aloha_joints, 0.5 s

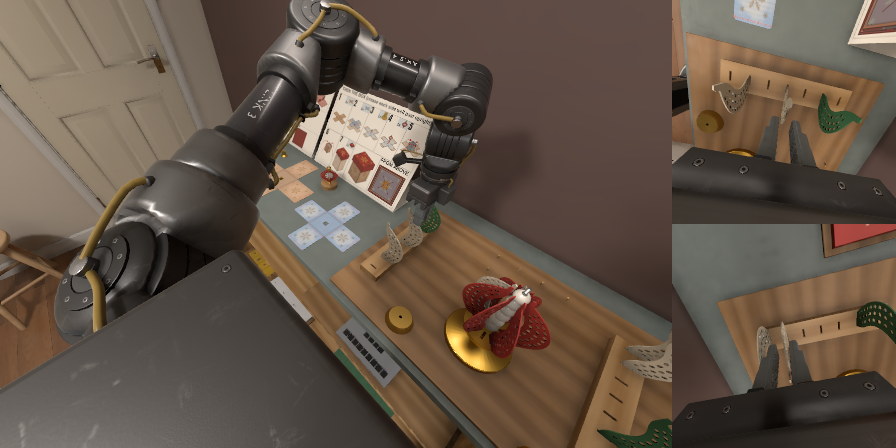R joints 113 21 -128 78 -65 27 58, 619 -261 153, 0 0 -100, -100 4 0, 16. L joints 112 26 -118 94 -71 18 64, 560 233 153, 0 0 -100, 100 -4 0, 16. Torso joints 756. Base. Camera 106 58 593, 48 50 -72, 72 -69 0
[1.951, 0.455, -2.060, 1.646, -1.237, 0.317, 1.120, 0.15, 1.969, 0.368, -2.240, 1.358, -1.136, 0.466, 1.006, 0.15, 0.756, 0.000, 0.000, 0.000]

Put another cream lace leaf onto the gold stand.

[1.896, 0.454, -2.067, 1.641, -1.209, 0.268, 1.122, 0.15, 1.969, 0.367, -2.240, 1.357, -1.136, 0.466, 1.006, 0.15, 0.756, 0.000, 0.000, 0.000]
